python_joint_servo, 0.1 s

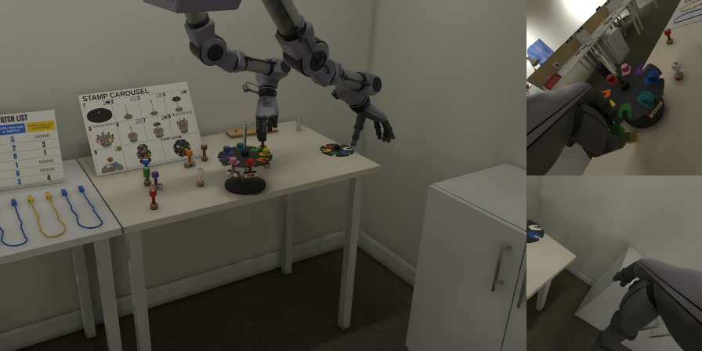R joints 33 -16 36 152 35 -158, 604 16 991, 0 0 -100, 100 0 0, 96, tips 15 -12 123, 26 105 124, 5 106 125, -16 106 122, -40 102 103. L joints 18 13 56 41 -100 -131, 375 314 948, 0 0 -100, 54 84 0, 18, tips 14 -30 125, 22 -62 126, 5 -63 125, -12 -42 58, -27 -39 53. Torso joints 769. Base. Camera -531 -1271 1608, 46 79 -41, 87 -50 1
right.servo_j([0.578, -0.276, 0.628, 2.650, 0.615, -2.749])
right.gripper.move(0.096)
right.move_thumb(0.015, -0.012, 0.123)
right.move_index(0.026, 0.105, 0.124)
right.move_middle(0.005, 0.106, 0.125)
right.move_ring(-0.016, 0.106, 0.122)
right.move_little(-0.040, 0.102, 0.103)
left.servo_j([0.309, 0.220, 0.985, 0.709, -1.737, -2.292])
left.gripper.move(0.018)
left.move_thumb(0.014, -0.030, 0.125)
left.move_index(0.022, -0.062, 0.126)
left.move_middle(0.005, -0.063, 0.125)
left.move_ring(-0.012, -0.042, 0.058)
left.move_little(-0.027, -0.039, 0.053)
torso.move(0.769)
base.move(0.000, 0.000, 0.000)

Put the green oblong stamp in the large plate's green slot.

right.servo_j([0.578, -0.276, 0.627, 2.651, 0.615, -2.749])
left.servo_j([0.320, 0.216, 0.946, 0.698, -1.713, -2.312])
left.gripper.move(0.002)
left.move_thumb(0.015, -0.037, 0.123)
left.move_index(0.022, -0.058, 0.125)
left.move_middle(0.005, -0.059, 0.124)
left.move_little(-0.028, -0.039, 0.053)
